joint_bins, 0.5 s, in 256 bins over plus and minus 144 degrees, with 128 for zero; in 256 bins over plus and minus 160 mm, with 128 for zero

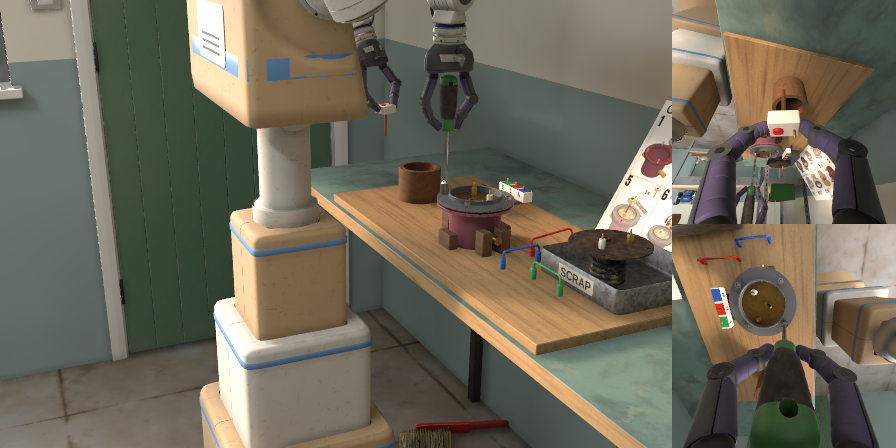R joints 119 1 -115 113 -57 16 28, 302 -74 249, 0 0 -100, -99 12 0, 21, tips 0 -18 146, 0 19 146. L joints 84 71 -91 124 -59 6 -23, 332 271 218, 13 -47 -88, 97 26 0, 31, tips 0 24 146, 0 -23 146. Torso joints 628. Base. Camera -442 -1405 591, 34 88 -34, 93 -37 -1

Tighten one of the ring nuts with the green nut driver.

124 130 133 127 121 127 182 11 128 128 128 128 128 128 128 128 128 128 128 128 128 32 128 128 128 128 128 128 127 128 128 128
